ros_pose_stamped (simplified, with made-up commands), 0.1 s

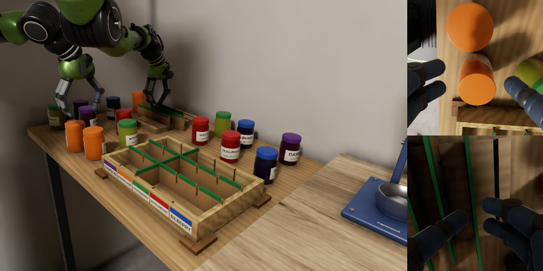R 584 133 98, -9 0 -100, -100 -1 9, 13, tips 0 -15 145, 12 15 146, -12 15 146. L 279 71 141, 0 1 -100, 100 1 0, 56, tips 0 37 145, 12 -36 146, -12 -36 147. Base. Camera -22 -689 380, 67 63 -38, 70 -71 5
right_pose: {position: {x: 0.5842, y: 0.1328, z: 0.0975}, orientation: {x: 0.710, y: -0.703, z: -0.032, w: 0.033}}
right_gripper: {position: 0.0130}
right_thumb: {thumb_x: 0.0000, thumb_y: -0.0154, thumb_z: 0.1451}
right_index: {index_x: 0.0115, index_y: 0.0147, index_z: 0.1463}
right_middle: {middle_x: -0.0115, middle_y: 0.0147, middle_z: 0.1463}
left_pose: {position: {x: 0.2785, y: 0.0712, z: 0.1406}, orientation: {x: -0.703, y: -0.711, z: -0.003, w: 0.001}}
left_gripper: {position: 0.0562}
left_thumb: {thumb_x: 0.0000, thumb_y: 0.0371, thumb_z: 0.1452}
left_index: {index_x: 0.0115, index_y: -0.0365, index_z: 0.1465}
left_middle: {middle_x: -0.0115, middle_y: -0.0358, middle_z: 0.1467}
base: {forward: 0.0000, left: 0.0000, turn_left: 0.000}

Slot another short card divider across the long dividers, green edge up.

right_pose: {position: {x: 0.5833, y: 0.1581, z: 0.0759}, orientation: {x: 0.710, y: -0.703, z: -0.032, w: 0.031}}
right_gripper: {position: 0.0133}
right_thumb: {thumb_x: 0.0000, thumb_y: -0.0153, thumb_z: 0.1452}
right_index: {index_x: 0.0115, index_y: 0.0143, index_z: 0.1463}
right_middle: {middle_x: -0.0115, middle_y: 0.0140, middle_z: 0.1462}
left_pose: {position: {x: 0.2786, y: 0.0714, z: 0.1406}, orientation: {x: -0.703, y: -0.711, z: -0.003, w: 0.001}}
left_gripper: {position: 0.0566}
left_thumb: {thumb_x: 0.0000, thumb_y: 0.0370, thumb_z: 0.1450}
left_index: {index_x: 0.0115, index_y: -0.0367, index_z: 0.1465}
left_middle: {middle_x: -0.0115, middle_y: -0.0368, middle_z: 0.1466}
base: {forward: 0.0000, left: -0.0001, turn_left: 0.000}
